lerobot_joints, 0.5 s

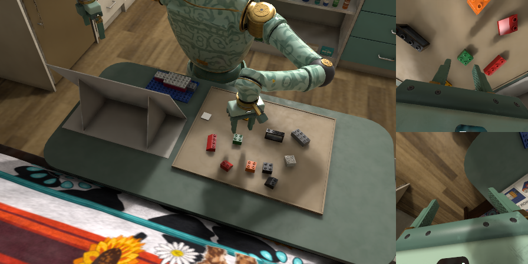R joints 139 74 -90 124 -120 134 -157, 455 -332 183, 0 0 -100, 35 94 0, 110. L joints 96 67 -62 110 135 -130 -48, 534 360 78, -1 0 -100, 70 -71 -1, 48. Torso joints 90. Base. Camera 1272 590 957, -56 -31 -77, -50 87 2
{"right_j1.pos": 138.8, "right_j2.pos": 73.9, "right_j3.pos": -90.0, "right_j4.pos": 123.8, "right_j5.pos": -120.2, "right_j6.pos": 134.3, "right_j7.pos": -157.1, "right_grip.pos": 100, "left_j1.pos": 95.6, "left_j2.pos": 67.3, "left_j3.pos": -61.8, "left_j4.pos": 109.6, "left_j5.pos": 135.0, "left_j6.pos": -130.2, "left_j7.pos": -47.7, "left_grip.pos": 44, "t1.pos": 90.0, "forward.pos": 0.0, "left.pos": 0.0, "turn_left.pos": 0.0}

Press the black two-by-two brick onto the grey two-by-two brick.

{"right_j1.pos": 138.8, "right_j2.pos": 73.9, "right_j3.pos": -90.0, "right_j4.pos": 123.8, "right_j5.pos": -120.2, "right_j6.pos": 134.3, "right_j7.pos": -157.1, "right_grip.pos": 100, "left_j1.pos": 90.2, "left_j2.pos": 64.0, "left_j3.pos": -51.5, "left_j4.pos": 83.6, "left_j5.pos": 127.5, "left_j6.pos": -134.3, "left_j7.pos": -90.9, "left_grip.pos": 44, "t1.pos": 90.0, "forward.pos": 0.0, "left.pos": 0.0, "turn_left.pos": 0.0}
